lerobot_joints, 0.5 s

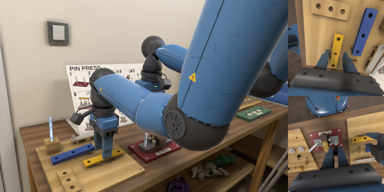R joints -35 19 88 0 -107 35, 462 53 949, 0 0 -100, 0 100 0, 17. L joints -1 7 87 0 -94 -89, 483 209 853, 0 0 -100, 100 0 0, 44. Torso joints 782. Base. Camera 2 450 1204, 74 -60 -30, -61 -79 7
{"right_j1.pos": -35.2, "right_j2.pos": 18.9, "right_j3.pos": 88.0, "right_j4.pos": -0.1, "right_j5.pos": -107.0, "right_j6.pos": 35.0, "right_grip.pos": 18, "left_j1.pos": -0.9, "left_j2.pos": 7.2, "left_j3.pos": 87.0, "left_j4.pos": 0.0, "left_j5.pos": -93.9, "left_j6.pos": -89.1, "left_grip.pos": 46, "t1.pos": 782.1, "forward.pos": 0.0, "left.pos": 0.0, "turn_left.pos": 0.0}

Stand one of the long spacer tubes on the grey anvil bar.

{"right_j1.pos": -35.1, "right_j2.pos": 18.8, "right_j3.pos": 86.7, "right_j4.pos": -0.1, "right_j5.pos": -105.6, "right_j6.pos": 35.0, "right_grip.pos": 0, "left_j1.pos": -0.9, "left_j2.pos": 7.1, "left_j3.pos": 87.0, "left_j4.pos": 0.0, "left_j5.pos": -93.9, "left_j6.pos": -89.1, "left_grip.pos": 46, "t1.pos": 782.1, "forward.pos": -0.1, "left.pos": 0.0, "turn_left.pos": 0.0}
